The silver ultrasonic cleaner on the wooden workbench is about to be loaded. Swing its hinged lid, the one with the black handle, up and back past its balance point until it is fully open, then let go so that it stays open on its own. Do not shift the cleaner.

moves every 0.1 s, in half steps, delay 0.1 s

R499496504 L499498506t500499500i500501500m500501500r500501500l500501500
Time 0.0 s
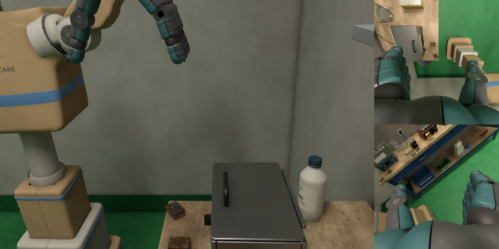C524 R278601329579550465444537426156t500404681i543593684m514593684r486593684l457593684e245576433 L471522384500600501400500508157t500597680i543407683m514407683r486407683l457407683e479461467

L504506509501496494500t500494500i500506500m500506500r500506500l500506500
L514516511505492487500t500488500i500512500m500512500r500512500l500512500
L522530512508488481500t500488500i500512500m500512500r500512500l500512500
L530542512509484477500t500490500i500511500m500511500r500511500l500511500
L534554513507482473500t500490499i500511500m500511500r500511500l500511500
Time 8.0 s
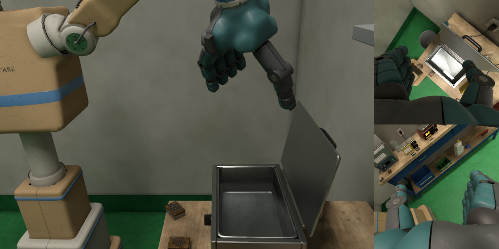C524 R278601329579550465444537426156t500404681i543593684m514593684r486593684l457593684e244576433 L526544400524590537559516421149t500589681i543415684m514415684r486415684l457415684e487474455

L479474512i500492499m500492499r500492499l500492499
Lt500503499
hold
Li500499500m500499500r500499500l500499500
hold
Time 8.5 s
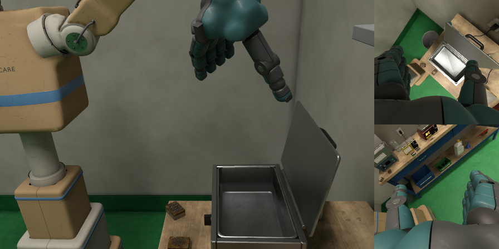C524 R278601329579550465444537426156t500404681i543593684m514593684r486593684l457593684e245576433 L524541400524589539560518422157t500596681i543407683m514407683r486407683l457407683e486473455

hold
hold
L496494511
L493492513
L493492513
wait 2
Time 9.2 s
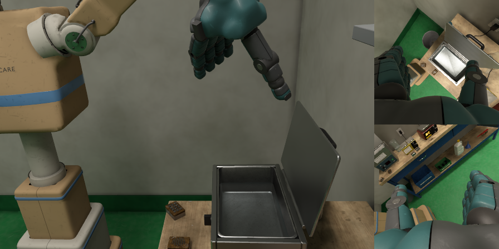C524 R278601329579550465444537426156t500404681i543593684m514593684r486593684l457593684e245576433 L524541401524589538560518422157t500596681i543407683m514407683r486407683l457407683e487474457

hold
hold
hold
hold
hold
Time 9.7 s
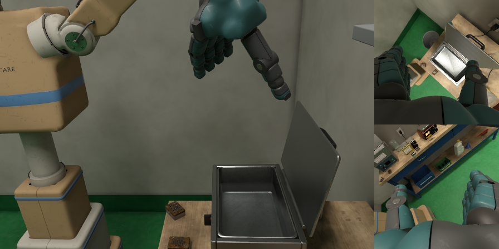C524 R278601329579550465444537426156t500404681i543593684m514593684r486593684l457593684e245576433 L524541401524589539560518422157t500596681i543407683m514407683r486407683l457407683e487474457

hold
hold
hold
hold
hold
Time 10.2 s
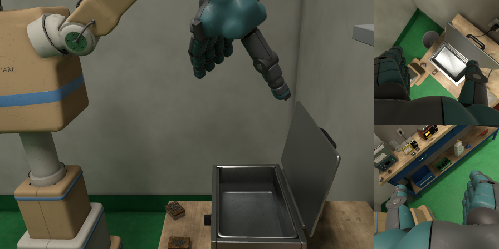C524 R278601329579550465444537426156t500404681i543593684m514593684r486593684l457593684e245576433 L524541401524589539560518422157t500596681i543407683m514407683r486407683l457407683e487474457

done
